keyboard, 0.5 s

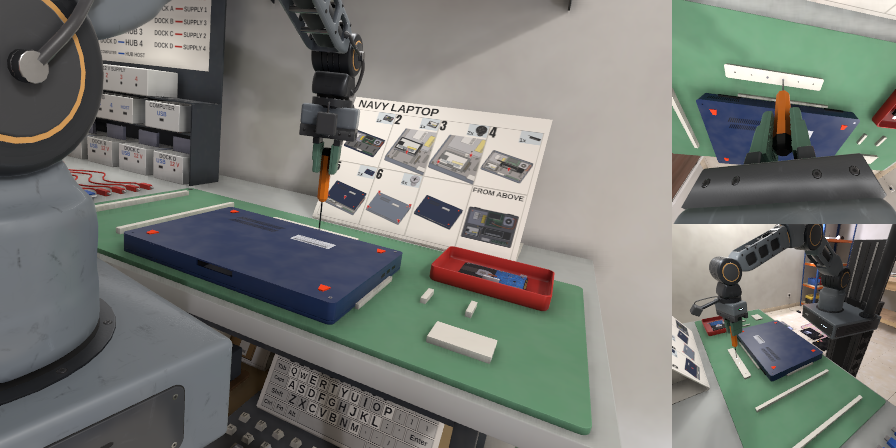R -5 118 800, 0 100 0, 99 0 -14, 18. Base. Camera 257, 3 27 96, 99 -12 0

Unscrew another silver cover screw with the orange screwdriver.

> d1 s1 x9
